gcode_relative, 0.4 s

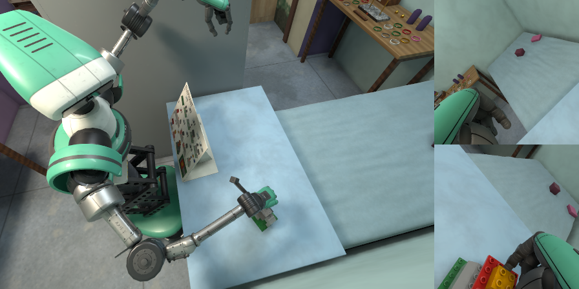R 597 -343 848, -1 1 -100, 94 34 -1, 15, tips 14 26 124, 15 66 125, 7 45 63, -10 43 56, -22 42 51. L 558 147 1302, 12 0 -99, -97 21 -12, 14, tips 15 -27 124, 15 -67 125, 7 -43 74, -10 -40 66, -21 -39 60. Base. Camera 380 -548 1697, 11 52 -85, 97 -24 -3

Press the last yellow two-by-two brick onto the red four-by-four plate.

T1 G91 G1 X0.5 Y0.1 Z6.7 A0.0 B-0.5 C-0.2 S17.0
T1 M100 (thumb) -2.1 -24.3 6.7
T1 M100 (index) -3.7 23.2 6.8
T2 G91 G1 X0.0 Y0.0 Z0.0 A0.0 B0.0 C0.0 S13.6
